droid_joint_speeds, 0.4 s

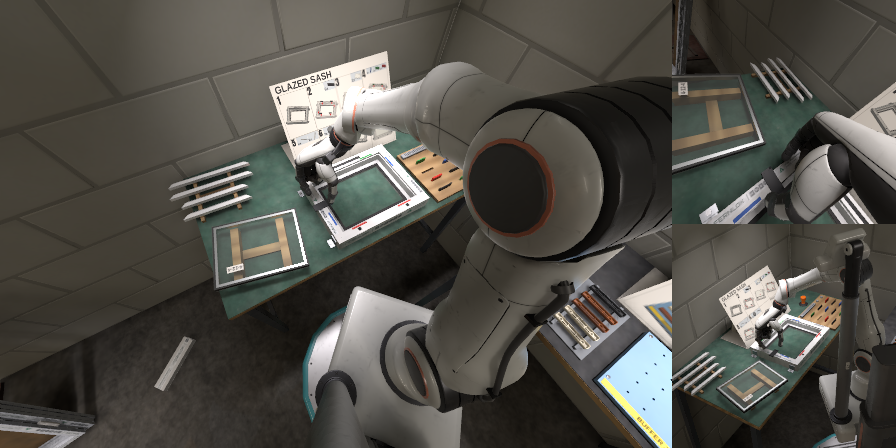R joints -35 12 113 20 54 -75, 399 366 98, -23 -14 -96, 21 96 -19, 38, tips 21 25 177, 21 107 178, 9 62 106, -14 57 94, -31 56 84. Torso joints 470. Base. Camera 3 178 698, 46 15 -87, 32 -95 0

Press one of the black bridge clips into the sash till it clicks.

[0.09, 0.42, -0.47, -0.19, 0.96, -1.57, 0.71, 0.000, 0.000, 0.000, 0.000, 0.000, 0.000, 0.000, 0.000, 0.000, 0.000, 0.000, 0.000, 0.000, 0.000, 0.000, 0.000, 0.000, 0.000, 0.000]
